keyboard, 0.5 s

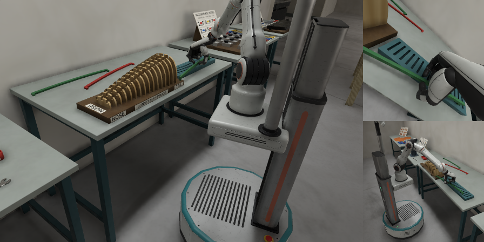R 133 522 1617, 1 100 1, -87 1 49, 11, tips 25 44 155, 25 90 157, 9 62 105, -14 57 94, -30 55 84. Base. Camera 1381, 3 51 86, 100 -6 0

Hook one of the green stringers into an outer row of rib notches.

> x9 thumb 0 5 0 index 1 -8 0
